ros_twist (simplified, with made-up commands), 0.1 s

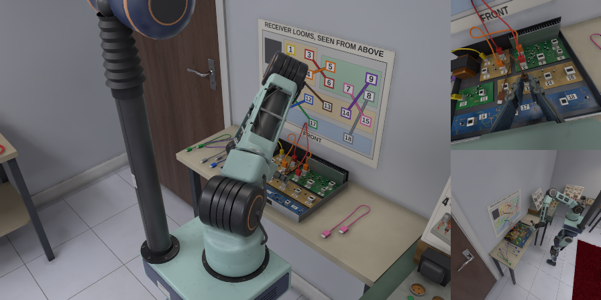R 519 310 65, 71 0 -71, 0 -100 0, 15. Base. Camera -393 -520 991, 52 65 -55, 75 -66 -6

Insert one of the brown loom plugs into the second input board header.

twist: {linear: {x: 0.005, y: 0.002, z: -0.023}, angular: {x: 0.00, y: 0.00, z: 0.00}}
gripper: {position: 0.000}
cmd_vel: {linear: {x: 0.000, y: 0.000}, angular: {z: 0.00}}
